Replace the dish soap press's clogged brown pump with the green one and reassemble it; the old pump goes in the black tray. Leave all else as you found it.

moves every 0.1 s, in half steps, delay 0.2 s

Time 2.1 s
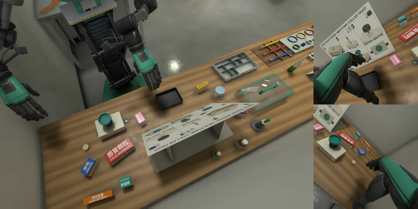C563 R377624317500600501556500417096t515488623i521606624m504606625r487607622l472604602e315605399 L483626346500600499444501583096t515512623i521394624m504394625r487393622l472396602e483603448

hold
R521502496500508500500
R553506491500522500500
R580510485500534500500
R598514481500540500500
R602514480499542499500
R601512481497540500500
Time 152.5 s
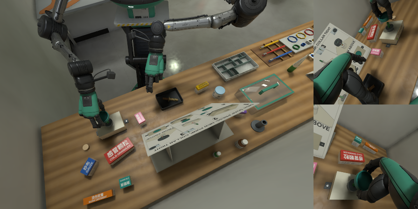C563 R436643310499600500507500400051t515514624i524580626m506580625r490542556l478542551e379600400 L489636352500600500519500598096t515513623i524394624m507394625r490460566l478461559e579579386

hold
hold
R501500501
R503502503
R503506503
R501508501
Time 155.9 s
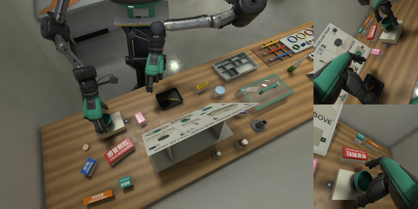C563 R437650310500600500507500400096t515489623i524604625m506606626r490540563l479538557e380603401 L489636353500600500519500598096t515513623i524394624m507394625r490460566l478461559e579579386

Rr500500502l500500501
Rl500500501
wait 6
R501484501500498500500
R500456503500494500500
R498432513500488500500
R496422534500482500500
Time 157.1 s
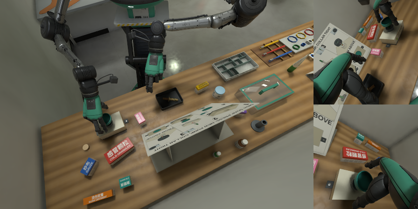C563 R437649310500600500507500400096t516488623i524601626m506606626r490540566l478539559e380602401 L489636353500600500519500598096t515513623i524394624m507394625r490460566l478461559e579579386

R493426556501478501500
R493436571503476500500
R494448569501476499500
R495460558501480499500
R496472545503484500500
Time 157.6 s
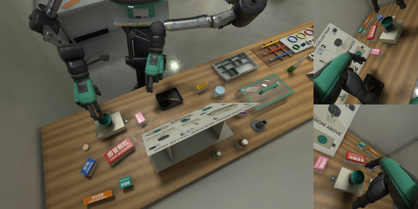C563 R435630321499600500524500403096t516488623i524601626m506606626r490540566l478539559e370595405 L489636353500600500519500598096t515513623i524394624m507394625r490460566l478461559e579579386

R498478535503488500500
R498484524501492499500
R498492513
hold
hold
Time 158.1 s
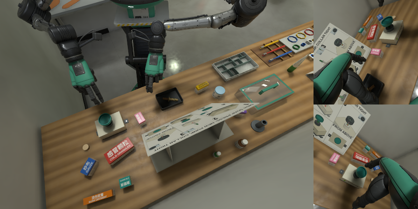C563 R434623332500600500537500407096t516488623i524601626m506606626r490540566l478539559e362589411 L489636353500600500519500598096t515513623i524394624m507394625r490460566l478461559e579579386

hold
hold
hold
R500498500
hold
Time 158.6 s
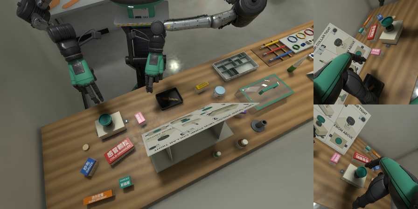C563 R434622333500600500537500407096t516488623i524601626m506606626r490540566l478539559e362588412 L489636353500600500519500598096t515513623i524394624m507394625r490460566l478461559e579579386

hold
hold
hold
hold
hold
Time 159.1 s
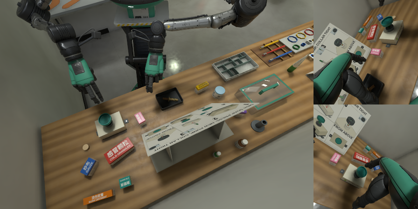C563 R434622333500600500537500407096t516488623i524601626m506606626r490540566l478539559e362588412 L489636353500600500519500598096t515513623i524394624m507394625r490460566l478461559e579579386

done
